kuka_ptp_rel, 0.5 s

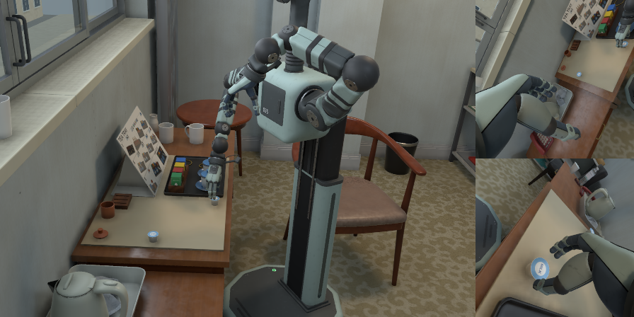R joints 139 110 -26 116 2 8 -148, 203 -269 682, -1 0 -100, 70 72 0, 50, tips 13 8 105, 20 71 105, 6 71 106, -8 34 55. L joints 157 53 74 127 67 -42 -51, 333 157 1200, -12 13 -98, -64 75 18, 70, tips 13 2 105, 17 -81 105, 3 -81 105, -11 -81 102. Torso joints 756. Base. Camera 1013 1326 1678, -45 -79 -42, -88 48 4

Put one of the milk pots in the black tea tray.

R: PTP_REL {A1 3.22, A2 4.08, A3 -1.72, A4 -4.57, A5 1.79, A6 -1.87, A7 -2.52}
L: GRIP(70.6)
